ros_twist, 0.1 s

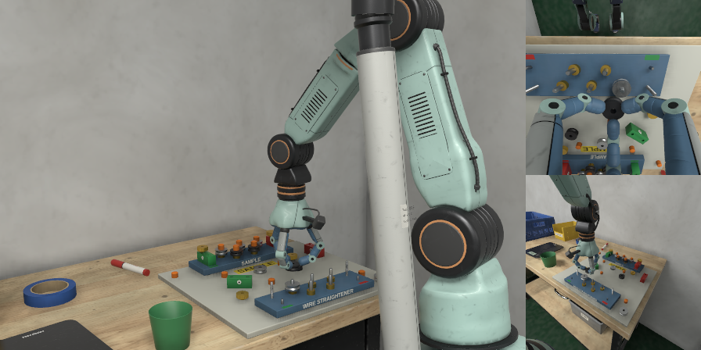R 326 76 83, 0 0 -100, 51 86 0, 25, tips 0 -21 132, 18 10 132, -17 10 132. Base. Camera -599 803 509, 80 -57 -19, -58 -81 -2

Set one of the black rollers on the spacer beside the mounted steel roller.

twist: {linear: {x: -0.118, y: -0.030, z: -0.019}, angular: {x: 0.01, y: -0.03, z: -0.12}}
gripper: {position: 0.011}
thumb: {thumb_x: 0.000, thumb_y: 0.000, thumb_z: 0.000}
index: {index_x: 0.000, index_y: 0.000, index_z: 0.000}
middle: {middle_x: 0.000, middle_y: 0.000, middle_z: 0.000}
cmd_vel: {linear: {x: 0.000, y: 0.000}, angular: {z: 0.00}}
